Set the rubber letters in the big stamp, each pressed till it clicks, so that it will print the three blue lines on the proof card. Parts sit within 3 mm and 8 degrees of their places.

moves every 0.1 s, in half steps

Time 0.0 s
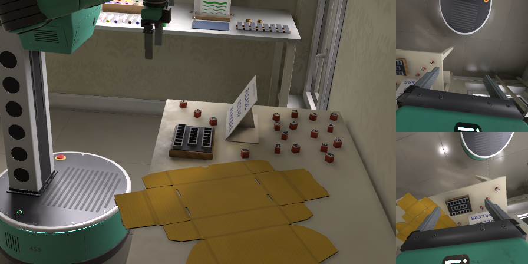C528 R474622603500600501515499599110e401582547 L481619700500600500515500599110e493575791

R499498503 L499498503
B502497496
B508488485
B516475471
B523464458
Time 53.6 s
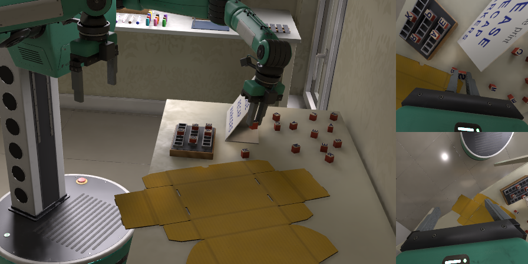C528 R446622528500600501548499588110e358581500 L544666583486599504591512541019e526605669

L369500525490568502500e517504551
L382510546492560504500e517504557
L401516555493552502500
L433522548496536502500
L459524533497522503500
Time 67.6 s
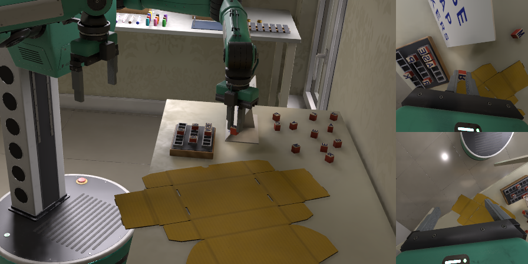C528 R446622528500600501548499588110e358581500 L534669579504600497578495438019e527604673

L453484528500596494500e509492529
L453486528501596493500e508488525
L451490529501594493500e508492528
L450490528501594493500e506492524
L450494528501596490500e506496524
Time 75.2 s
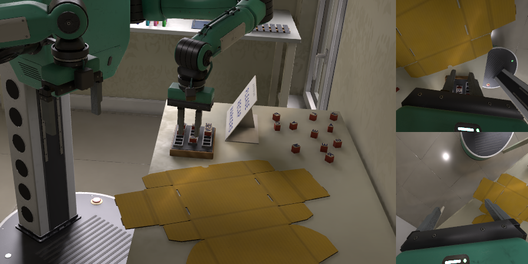C528 R442622488500600501559499581110e351582472 L502660551500600501402500521031e546593631

E595518
E618523
E625524
E615523
E590518
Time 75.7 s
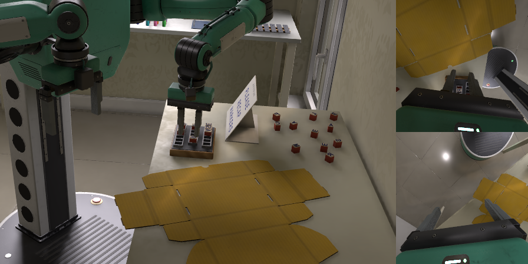C528 R442622488500600501559499581110e351582472 L502660551500600501402500521031e546593631

E555511
hold
hold
hold
hold
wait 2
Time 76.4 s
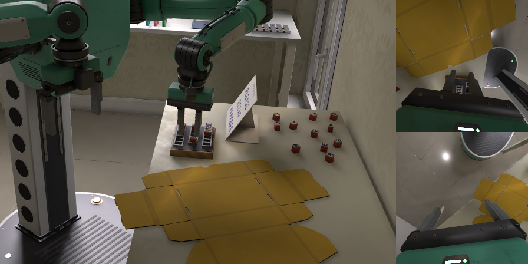C528 R442622488500600501559499581110e351582472 L502660551500600501402500521031e546593631

L520488507500480500500
L547476512500460500500
L579476522500448500500
L607482531500438500500e518492566
L624488544500434498500e518494576
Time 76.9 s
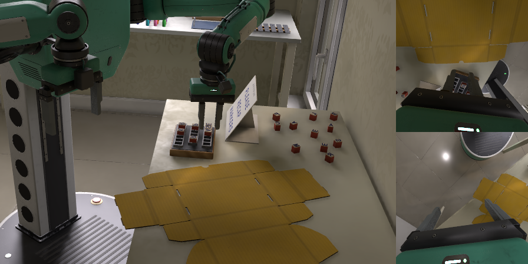C528 R442622488500600501559499581110e351581472 L518656555500600501401500483031e549591642

L624492555500434498500e514496579
L616498568500434500500e513504581
L612502579500434500500e510508588
L604508591500436498500e504504591
L593514599500436498500
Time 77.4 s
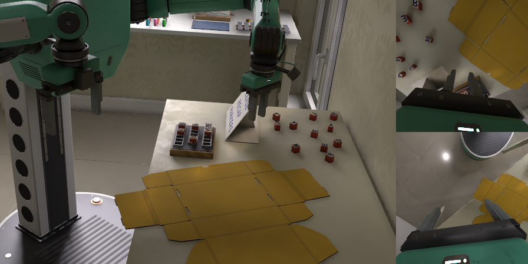C528 R442622488500600501559499581110e351582472 L551656575500600500431500427031e552592667

L581518607500436500500
L572526617502436500500e489514598
L558534619502440498500
L546542620500442498500
L534554608500446500500
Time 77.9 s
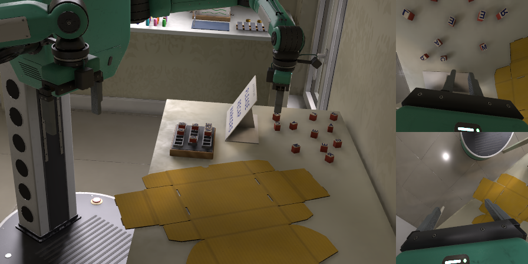C528 R442622488500600501559499581110e351582472 L569665606500600500484500401031e548597696

L522560587500456500500
L512556553500474500500e488514533
L505546528502488500500
L502524510502496500500
hold
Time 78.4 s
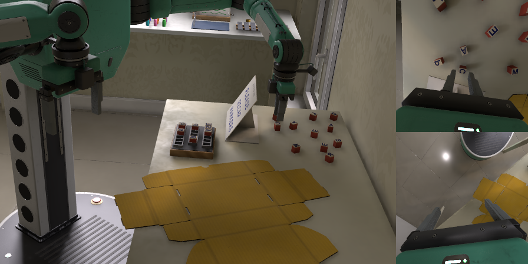C528 R442622488500600501559499581110e351582472 L573679620500600501508501400031e545601705

hold
hold
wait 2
L498498498
hold
hold
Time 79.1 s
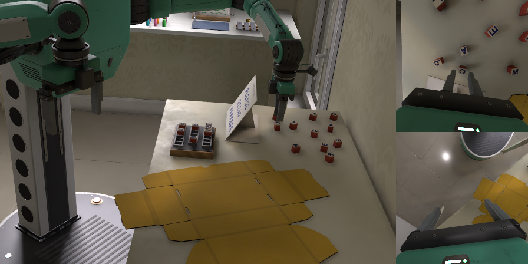C528 R442622488500600501559499581110e351582472 L573678620500600501508501400031e545601705

hold
L500514500
L500530498
L500532498
L500524500
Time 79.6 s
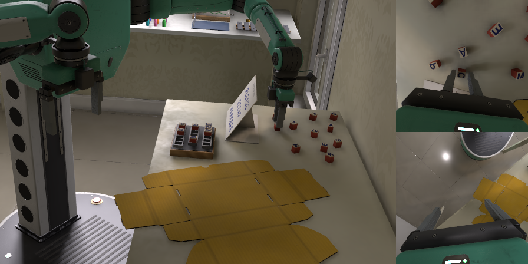C528 R442622488500600501559499581110e351582472 L573684619500600501508501400031e545603704

L498514502
hold
hold
L500496500500500498469
hold
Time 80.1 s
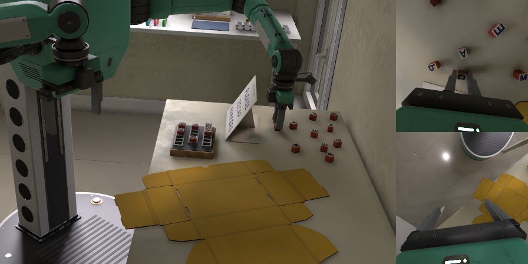C528 R442622488500600501559499581110e351582472 L573686619501600501508501400019e545604704

hold
hold
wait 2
L498474502
L497448496498502500500
L492440469498520498500
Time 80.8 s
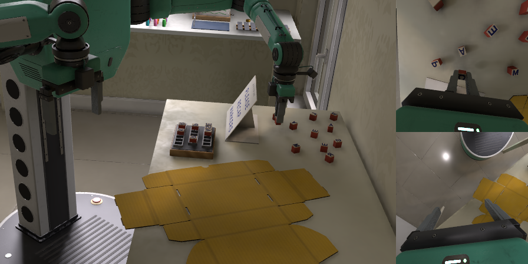C528 R442622488500600501559499581110e351582472 L573678618501600500505500400019e545602705

L489444437497542496500
L478454402497554496500e525480426
L466462378495560495500e527476404
L451470375495564493500
L436476386494566491500
